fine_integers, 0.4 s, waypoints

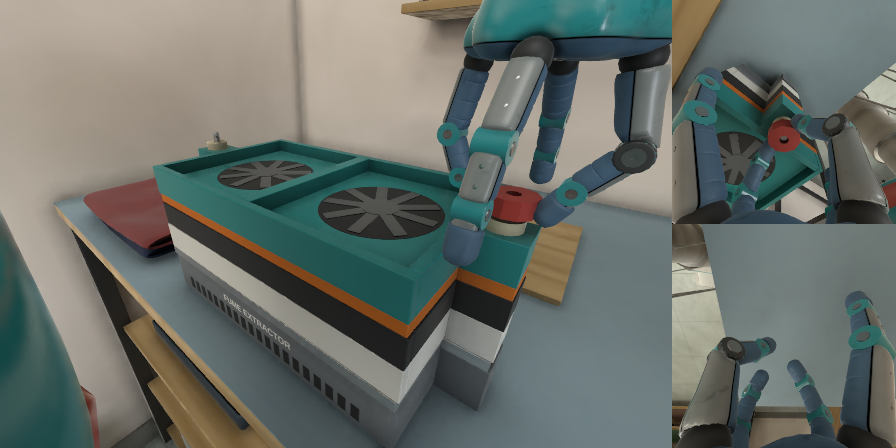R 398 -115 229, 0 0 -100, 80 -61 0, 20, tips 0 -20 123, 75 0 122, 0 14 124, -32 0 123. L 338 122 171, -1 -1 -100, 7 -100 1, 23, tips 0 18 123, 75 0 122, 0 -18 123, -75 0 122. Base. Head 47 27. Camera 140 67 243, 61 65 -45, 73 -68 0
39780,-11514,22863,-28146,-13946,-59,2005,0,-1957,12315,7538,0,12201,0,1388,12362,-3169,0,12309,33837,12212,17120,31326,1171,-127,2294,0,1840,12277,7528,0,12158,0,-1793,12284,-7507,0,12186,0,0,0,8202,4703

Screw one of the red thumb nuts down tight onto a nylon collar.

39773,-11511,22867,-28146,-13947,-60,2060,0,-1966,12315,7504,0,12216,0,1403,12327,-3159,0,12314,33863,12269,17154,31279,-1614,-105,815,0,970,11891,7601,0,12177,0,-701,11799,-7516,0,12178,8,-1,5,8174,4710
